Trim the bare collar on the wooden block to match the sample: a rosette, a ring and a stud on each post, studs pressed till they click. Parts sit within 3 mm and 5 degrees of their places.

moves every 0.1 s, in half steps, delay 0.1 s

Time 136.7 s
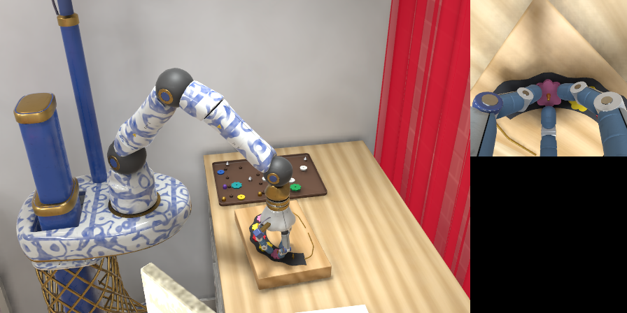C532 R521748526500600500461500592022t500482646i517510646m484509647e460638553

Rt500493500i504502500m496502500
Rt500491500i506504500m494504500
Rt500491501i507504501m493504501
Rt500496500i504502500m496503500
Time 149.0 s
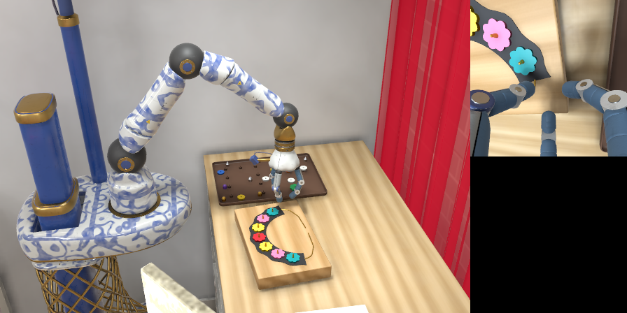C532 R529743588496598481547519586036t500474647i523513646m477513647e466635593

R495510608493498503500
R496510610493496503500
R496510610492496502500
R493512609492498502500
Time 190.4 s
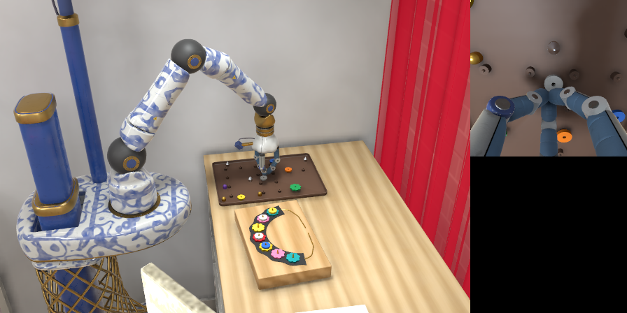C532 R519753633500600500533500594000t500492647i507504647m493505647e464637605

Rt500505498i494497497m506496497
R500500500500496500500t500505497
R500496500500484500500t500500498i499500498m500499498
R498492501500474500500t500492499i507504499m493504499
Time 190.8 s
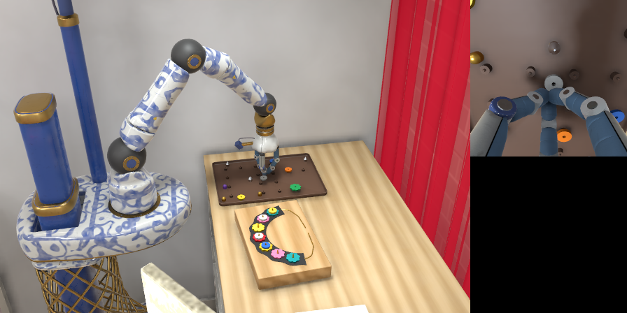C532 R519753633500600500530500595000t500493647i507504647m494504647e464637605

R496490502500470500500t500488500i510506500m489506500
R496492502500470500500m490506500
R497494503500470500500
R495496504500470500500
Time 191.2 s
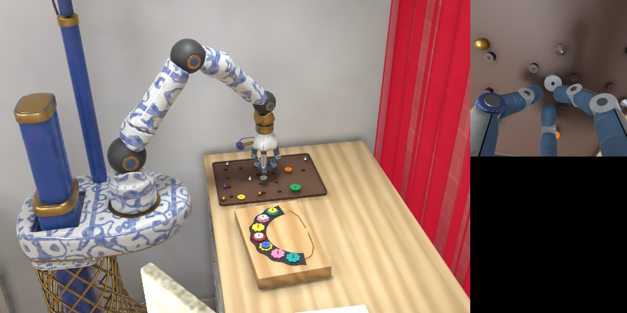C532 R519751633500600500508500600021t500481647i515509646m484509647e464636603

R494496505500468500500
R493498503500472500500
hold
R499500503500496500500
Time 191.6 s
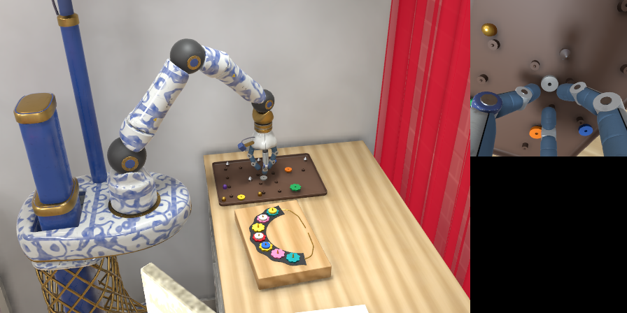C532 R517751634500600500487500599024t500481647i517510647m483510646e464636602

hold
hold
R502514499
R502530499
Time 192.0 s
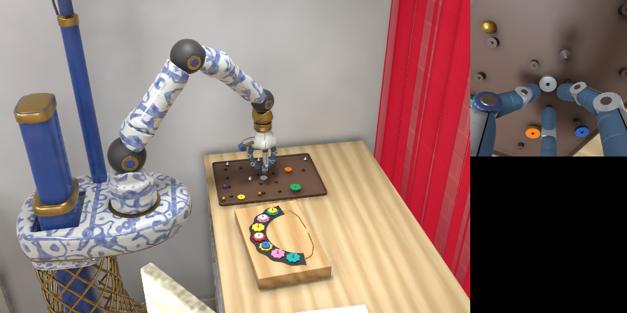C532 R518751635500600500486500599024t500481647i517510647m482510646e465636602

R500532500
R500526500
R499516498
R500508500
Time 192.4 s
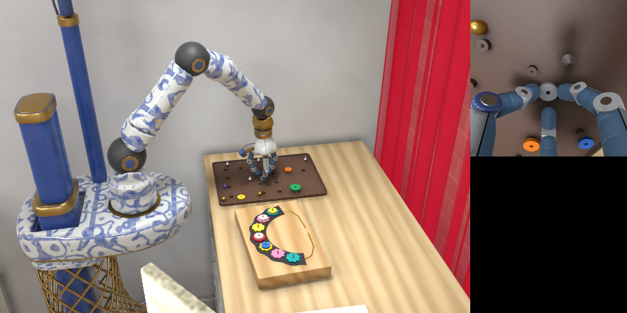C532 R518758635500600500486500599024t500481647i517510647m482510646e468639603

hold
R500500500
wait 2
Rt500506500i495497500m504498500
hold
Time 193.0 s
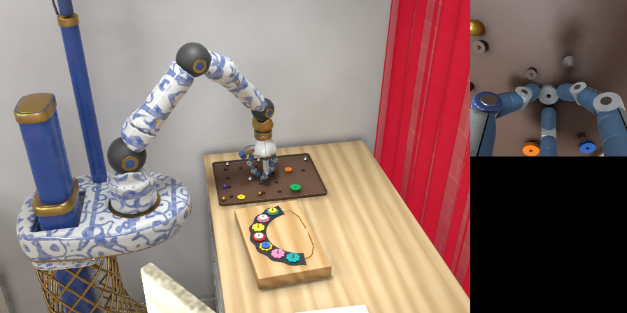C532 R518758634500600500486500599024t500481647i517510647m483510646e468639603

Rt500506500m504498500
Rt500506500i495497500m504497500
Rt500506500i495497500m504497500
Rt500506499m504497500
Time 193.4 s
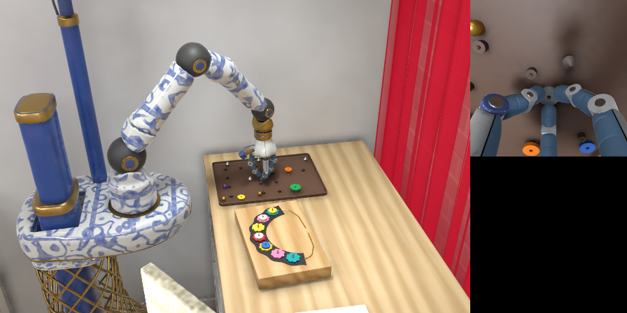C532 R518758634500600500486500599011t500488647i512507647m487508647e468639603

Rt500507499m500500499
Rt500504498i494497497m505497497
Rt500507496i490494494m509495495
Rt500508495i489493493m511493494
R500498500
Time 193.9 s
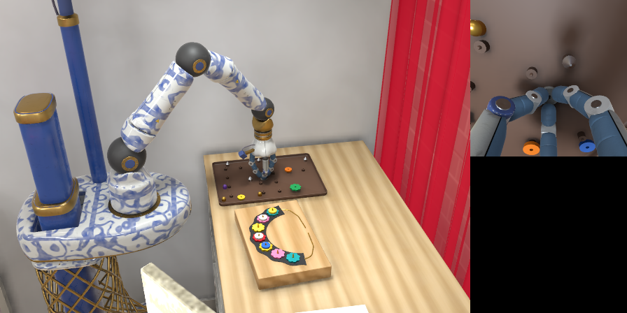C532 R518758634500600500486500599009t500491648i511507648m486508647e468639603

R500490500
R500478496
R501470484
R502466466
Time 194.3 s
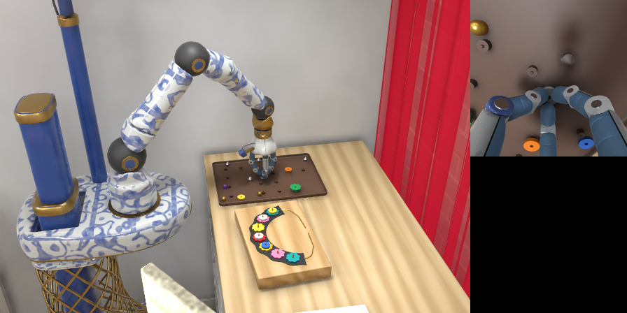C532 R518755634500600500486500599009t500491647i510507648m486507647e466637602

R503464446
R502462424
R504462408
R504464399
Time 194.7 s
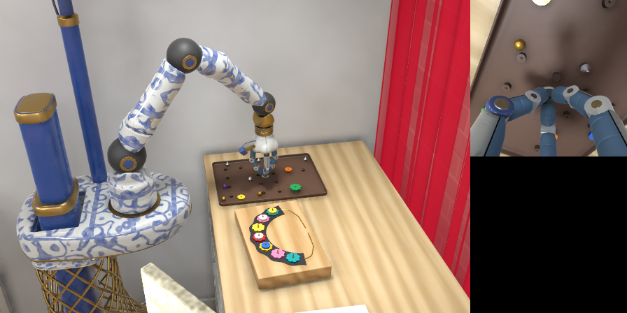C532 R518747620500600500486500599009t500491647i510507648m486507647e460631593

R506468394
R505472392
R505478392
R506482389
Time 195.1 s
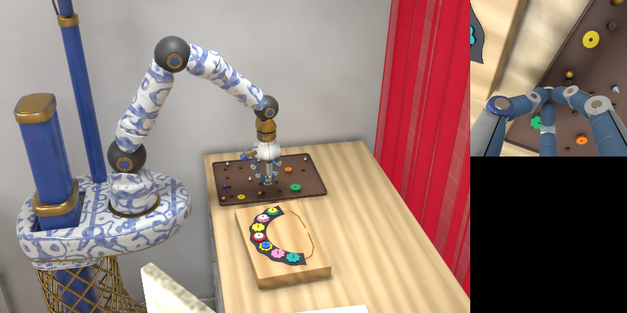C532 R518740597500600501486499599009t500491647i510507648m486507647e454628583

R506484389
R505488392
R505490392497500499500
R506492389
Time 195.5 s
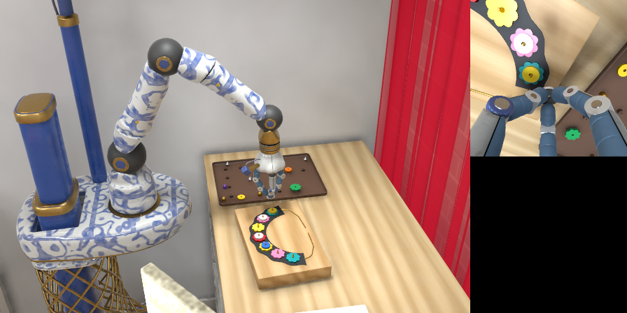C532 R519737573500600501486499599009t500491647i510507648m486507647e453627576

R505494387
R504496390
R504496390
R505498396
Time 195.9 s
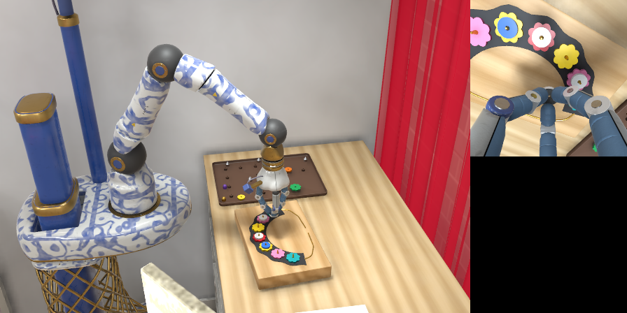C532 R520736548500600501486499599009t500491647i510507648m486507647e454629567

R505498405
R505500421
R502500437
R501500460
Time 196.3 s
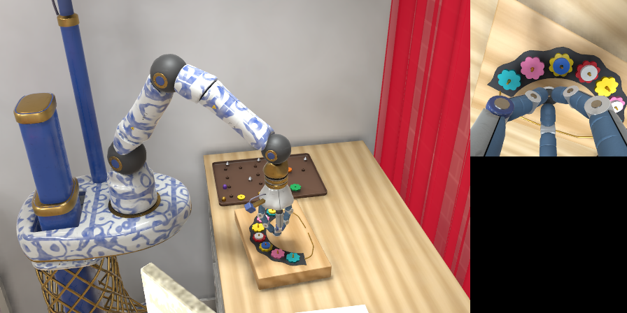C532 R520736529499600501486499599009t500491647i510507648m486507647e457633559

R501500482
hold
hold
hold
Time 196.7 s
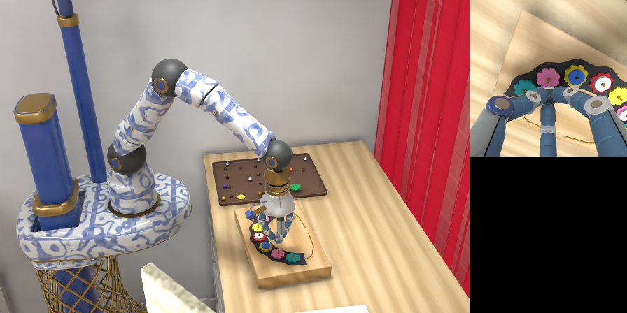C532 R520736525500600500486500599009t500491647i510507648m486507647e457633558

R500516500
R500532500
R500532500
R498526501
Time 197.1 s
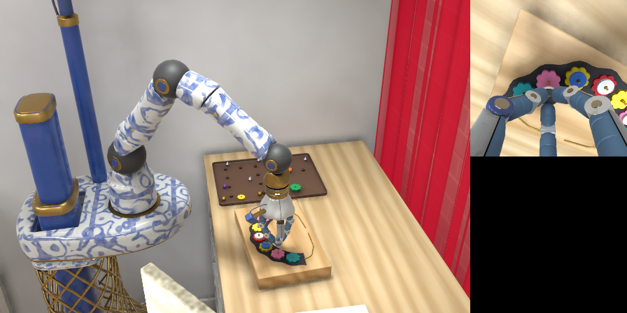C532 R520740525500600500486500599009t500491647i510507648m486507647e459635557

R498522501e512506501
R500518500e511506504
R500516500
R500516500
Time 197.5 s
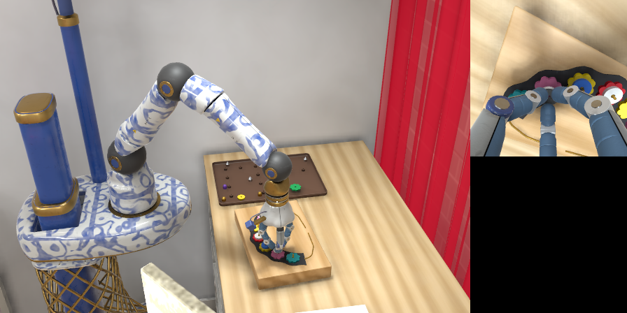C532 R520744525500600500486500599009t500490647i510507648m486507647e461636558

R500510500
hold
hold
Rt500507496i491494494m510495495
Rt500500498i497498497m505498497
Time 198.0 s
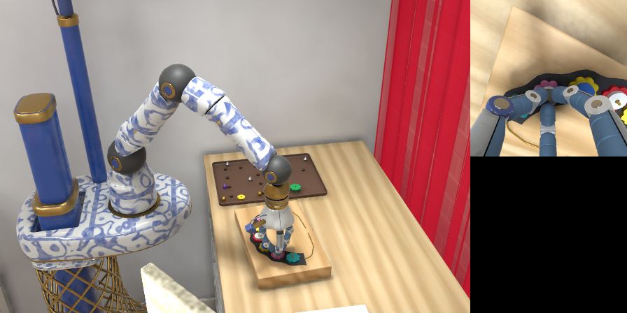C532 R520746525500600500486500599009t500490647i510507648m486507647e462637557

Rt500493499i504502499m499502499
Rt500490500i507504500m497503500
R500498500t500490500i508504500m495504500
Rt500495500i505503500m496502500
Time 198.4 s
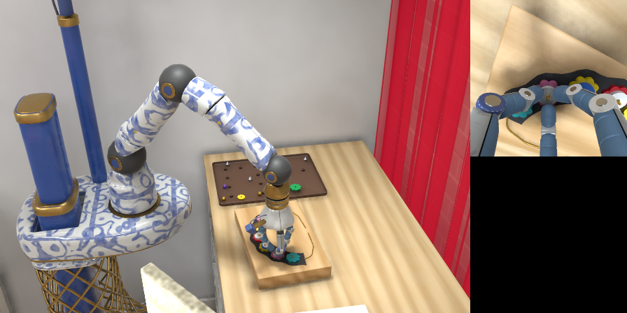C532 R520746525500600500486500599021t500481647i516509647m484509647e462637557

Ri502501500
hold
R500492500
R500478500
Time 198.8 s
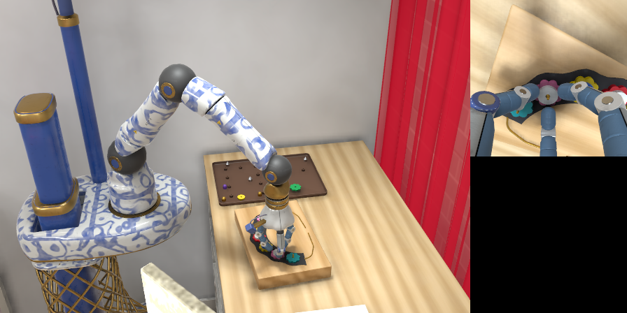C532 R520746525500600500486500599025t500480646i518510647m482510646e461636557

R495472513500502500500
R489476534500508500500
R484484560500512500500
R476492582501516502500
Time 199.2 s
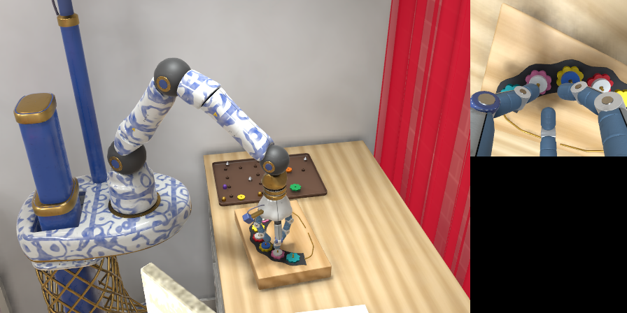C532 R518741532500600500491500600025t500480646i518510647m482510646e457632562

R472498592501518502500
R471500595501518502500
R472504597502520499500
R472506597502520499500
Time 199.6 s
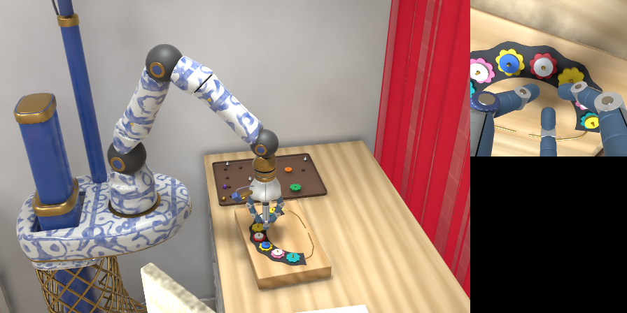C532 R512741553501600500506500600025t500480646i518510647m482510646e451627572

R472508597501518502500
R472510597501518502500
R471512595503520501500
R471512595503520501500
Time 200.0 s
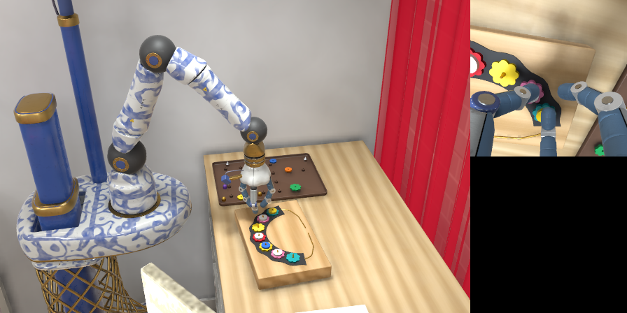C532 R507743575500600500521500598025t500480646i518510647m482510646e447624580

R473516594501518502500
R473520594501518502500
R473520590503518501500
R476520582502516499500
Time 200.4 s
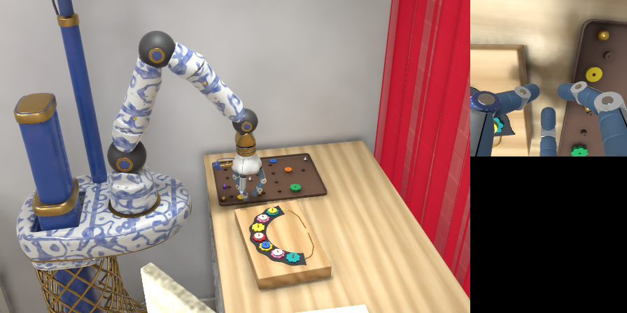C532 R502746593500600499533501595025t500480646i518510647m482510646e446624585

R480520567502514499500
R484518551503512501500
R490512531
R495504513500502500500
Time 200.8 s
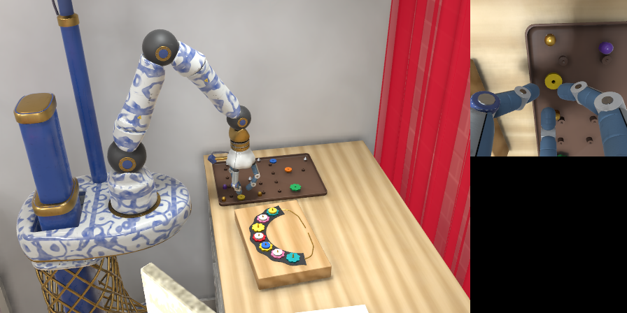C532 R498751606500600500542500591025t500480646i518510647m482510646e448625590

R499500503
hold
hold
R500516500
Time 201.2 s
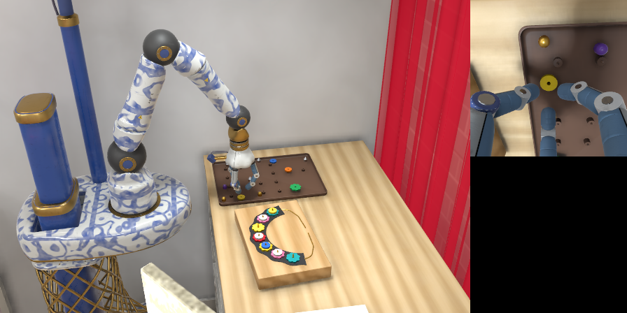C532 R498751607500600499542500591025t500480646i518510647m482510646e448625591

R498530501
R498530501
R497524499
R499516498
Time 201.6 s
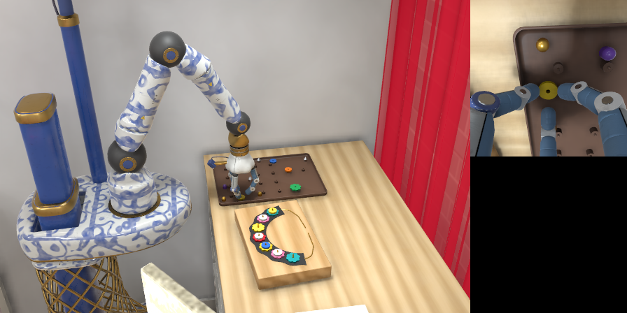C532 R497756607500600499542501591025t500480646i518510647m482510646e452627592

R500510500
hold
hold
hold
Rt500505500i496498500m504498500
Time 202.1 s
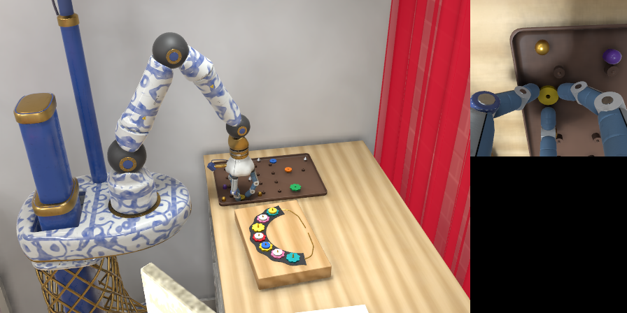C532 R497758607500600499542500591025t500480646i518510647m482510646e454628593

hold
Ri495497500
Rt500505500i495497500m504498500
Ri495497500m504498500
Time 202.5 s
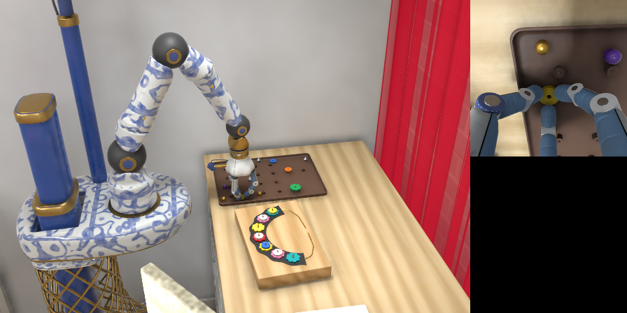C532 R497758607500600500542500591016t500484646i514508647m486508646e454628593

Rt500505500i497499500
Rt500505500i500500499m504498500
Rt500505500m501500500
Rt500501500i498499499m502499499
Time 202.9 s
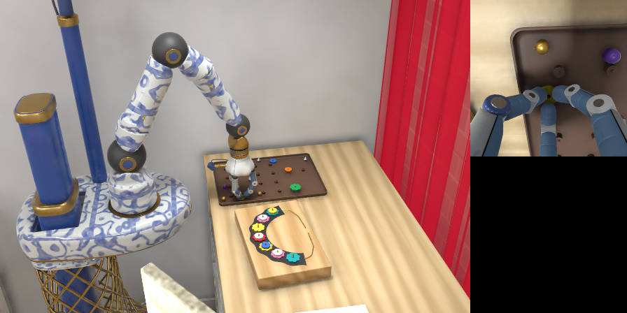C532 R497758607500600500542500591010t500490647i512507647m488507647e454628593

Rt500503498i493496498m506496497
Rt500506496i489494495m510494494
Rm510494494
R500498500i489494494
R500490500
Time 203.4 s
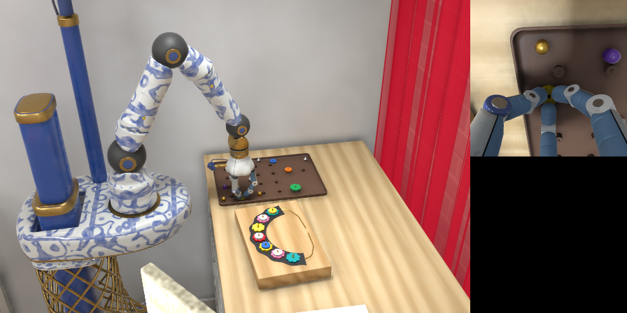C532 R497758607500600500542500591010t500489647i511506647m487507647e454628593

R502478495t500506497i491495495m509495495
R505470487t500505497i492496496m507496496
R512466473
R518462454
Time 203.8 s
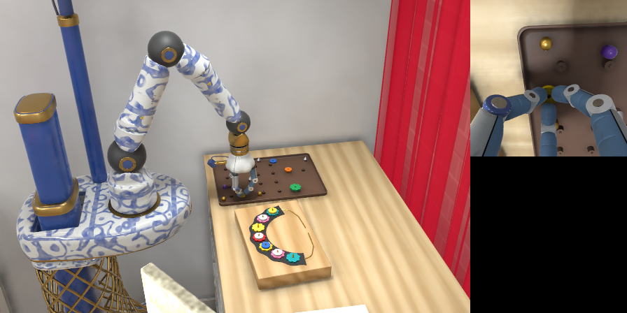C532 R498753605500600500542500591010t500489647i511506647m487507647e449626590

R525460435t500505498
R533460419
R537462410t500506497i491495495m509495495
R538466407t500507497i490495495m510495495
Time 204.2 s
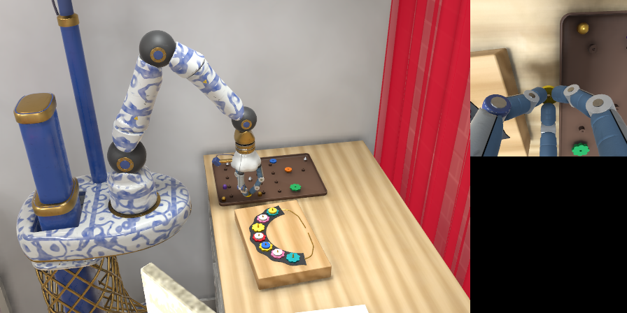C532 R504744590500600500542500591010t500489647i511506647m487507647e446624584

R538472405t500507496i489494494
R539478403
R539482403
R539486403
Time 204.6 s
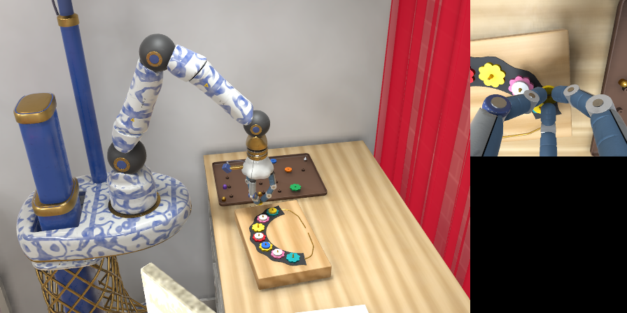C532 R511739571500600500542500591010t500489646i511506647m487507647e448625579

R539488404
R540492402t500506497i491495495m509495495
R540494400t500507497i490495495m510495495
R540496402
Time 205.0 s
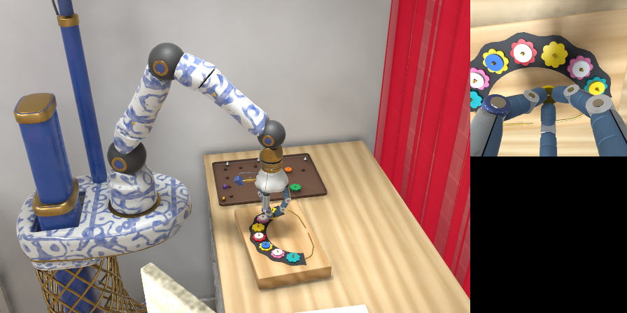C532 R519736550499600501542500591010t500489646i511506647m487507647e455629571

R538496407
R534498416i490494494
R527500430
R521500446
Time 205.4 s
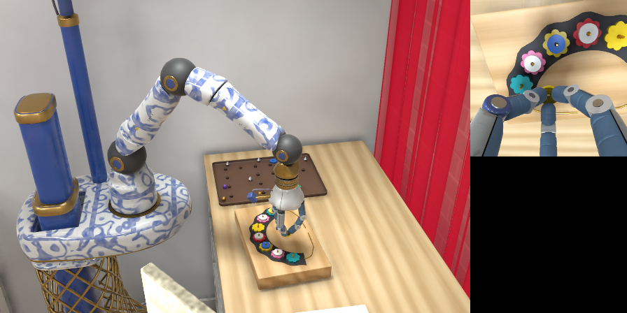C532 R528735527499600500542500591010t500489647i511506647m487507647e464638560

R514500465
R507500486t500506497i491495495m509495495
Rt500505497i492496496m508496496
R500498500499500498500
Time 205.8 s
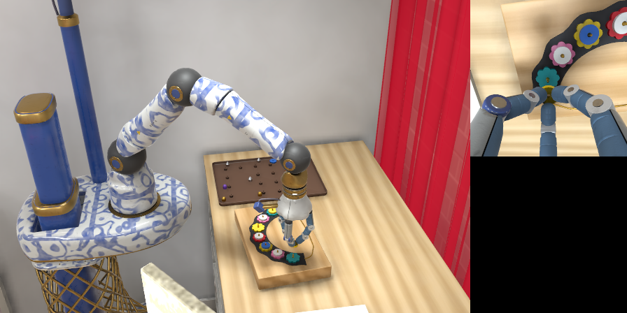C532 R530736521499600500542500591010t500489647i511506647m487507647e466640558

Rt500505498
R500510500
R500528500
R500534500
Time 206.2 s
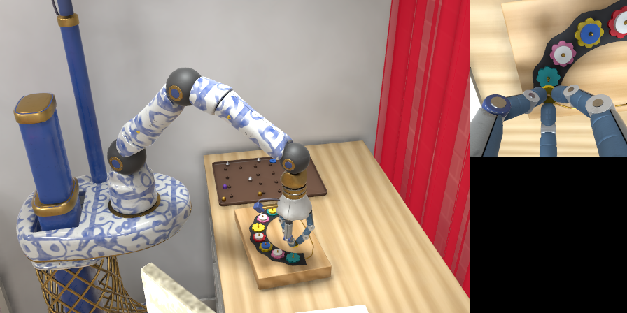C532 R531737521500600500542500591010t500489647i511506647m487507647e467640557

R500528500
R500524500
R500520500
R500516500
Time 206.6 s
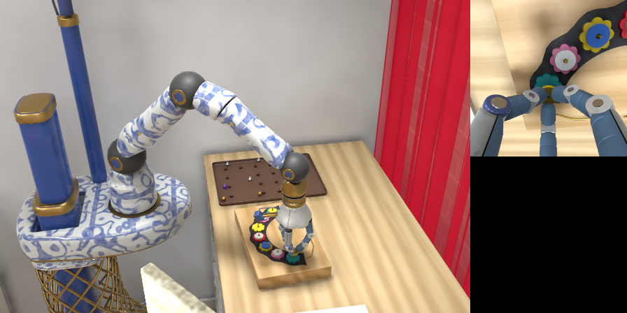C532 R531744521500600500542500591010t500489647i511506647m487507647e468642557

R500516500
R500512500
R500506500
R500502500
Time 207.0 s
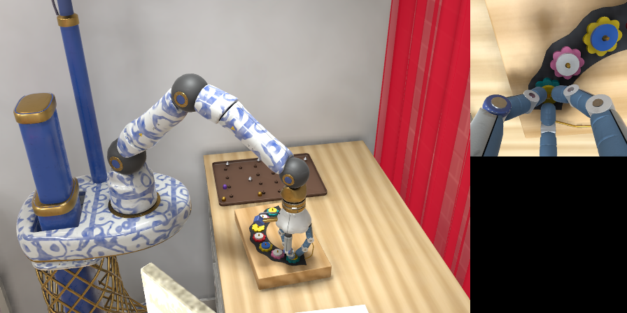C532 R530746521500600500542500591010t500489647i511506647m488507647e469643556

hold
hold
Rt500504497i493496496m507497496
R500500500t500499499i498499498m502499498
Rt500494499i503503499m497502499
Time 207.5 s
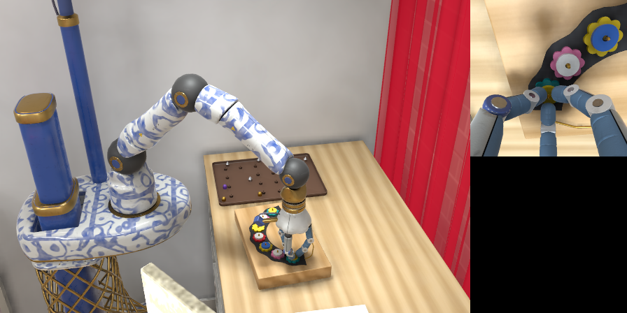C532 R530746521500600500542500591010t500489646i511506647m488507647e469643556

Rt500492500i505504500m496503500
Rt500493501i506504501m495504501
Ri504502501m497502501
Ri502501500
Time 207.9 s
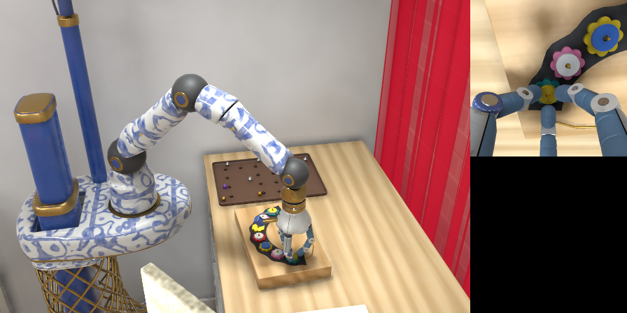C532 R530746521500600500542500591020t500482646i515509647m484509646e469643556

hold
R500490500e503498507
R500476500
R499472516
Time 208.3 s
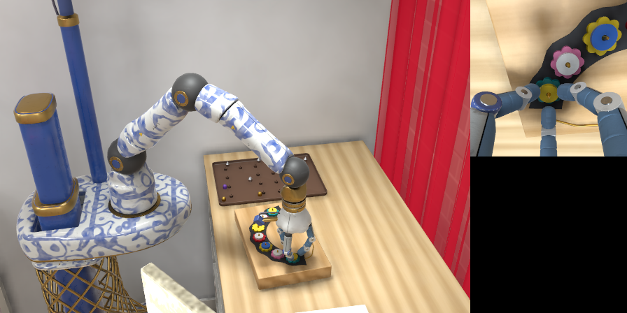C532 R530745521500600500542500591023t500480647i517510647m483510647e469643557

R498478543501498502500
R497486570
R496494592500496500500
R496498605500494500500
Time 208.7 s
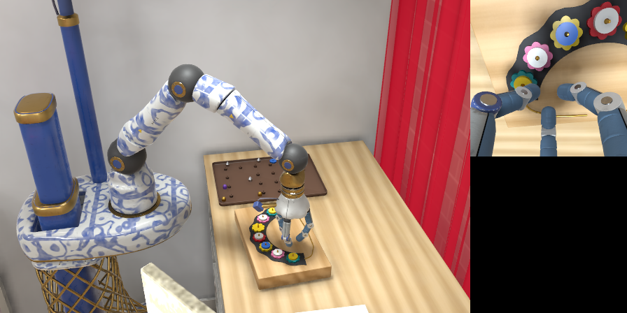C532 R530741535500600500540500591023t500480647i517510647m483510647e466637564

R496500610
R496502610500496500500
R495502608500494500500
R495502608
